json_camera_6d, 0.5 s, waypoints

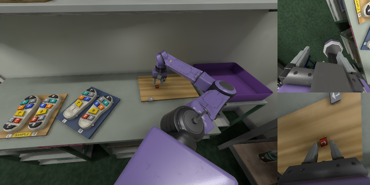R 142 -66 763, 0 67 75, -100 -3 3, 40. L -547 259 151, 0 67 75, 59 -60 54, 94. Base. Head -54 48. Camera 1416, 0 -67 -75
{"right": {"position": [0.142, -0.066, 0.763], "rotation": [-0.041, 0.746, -0.665, -0.999, -0.031, 0.027], "gripper": 0.040}, "left": {"position": [-0.547, 0.259, 0.151], "rotation": [-0.810, -0.438, 0.390, 0.586, -0.604, 0.539], "gripper": 0.094}, "base": [0.000, 0.000, 0.000], "head": [-0.944, 0.842]}

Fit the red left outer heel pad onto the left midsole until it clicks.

{"right": {"position": [0.144, -0.053, 0.777], "rotation": [-0.050, 0.745, -0.665, -0.999, -0.038, 0.032], "gripper": 0.031}, "left": {"position": [-0.547, 0.259, 0.151], "rotation": [-0.810, -0.438, 0.390, 0.587, -0.605, 0.539], "gripper": 0.094}, "base": [0.000, 0.000, 0.000], "head": [-0.943, 0.842]}
